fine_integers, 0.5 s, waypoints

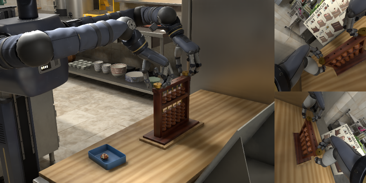R 551 43 231, -1 -1 -100, 82 57 -1, 34, tips 15 22 124, 24 71 125, 6 71 125, -10 41 61, -21 39 56. L 591 220 232, 0 0 -100, -96 28 0, 35, tips 15 -22 124, 24 -72 126, 7 -72 125, -10 -41 62, -22 -39 57. Base. Camera 1025 -986 614, -44 83 -34, 89 46 -3
55061,4317,23084,-14520,-27837,173,3385,1540,2246,12412,2377,7119,12515,641,7144,12502,-981,4095,6073,-2148,3930,5551,59076,22015,23200,18892,-25078,-45,3509,1499,-2224,12417,2366,-7226,12576,664,-7239,12508,-998,-4068,6193,-2175,-3894,5656,0,0,0

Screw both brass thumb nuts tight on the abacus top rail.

55157,4442,23197,-615,-31438,52,3418,1517,2245,12410,2376,7117,12513,638,7122,12496,-976,4080,6549,-2115,3877,5958,59174,21894,23198,27941,-14376,-52,3470,1478,-2213,12410,2365,-7079,12525,664,-7224,12508,-998,-4079,6526,-2077,-3898,5897,-4,0,2
